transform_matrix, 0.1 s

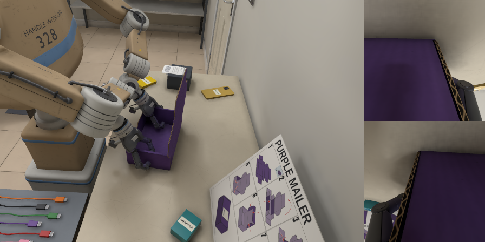R 373 -135 18, 56 -13 -82, 15 99 -5, 22, tips 0 -18 127, 0 21 128. L 403 86 2, 57 5 -82, 3 100 8, 6, tips 0 13 130, 0 -9 128. Base. Camera 450 -689 702, 2 75 -66, 100 2 6
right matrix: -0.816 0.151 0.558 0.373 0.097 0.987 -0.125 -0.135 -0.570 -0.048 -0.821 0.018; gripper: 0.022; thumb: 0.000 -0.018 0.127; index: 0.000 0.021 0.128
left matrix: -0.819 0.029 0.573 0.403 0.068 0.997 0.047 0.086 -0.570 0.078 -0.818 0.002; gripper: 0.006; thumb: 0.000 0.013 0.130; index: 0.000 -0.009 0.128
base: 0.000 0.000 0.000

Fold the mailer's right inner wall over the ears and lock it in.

right matrix: -0.821 0.147 0.552 0.372 0.085 0.987 -0.137 -0.139 -0.565 -0.066 -0.823 0.013; gripper: 0.018; thumb: 0.000 -0.019 0.127; index: 0.000 0.020 0.128
left matrix: -0.818 0.037 0.574 0.403 0.071 0.997 0.036 0.088 -0.571 0.070 -0.818 0.000; gripper: 0.000; thumb: 0.000 0.008 0.127; index: 0.000 -0.006 0.128
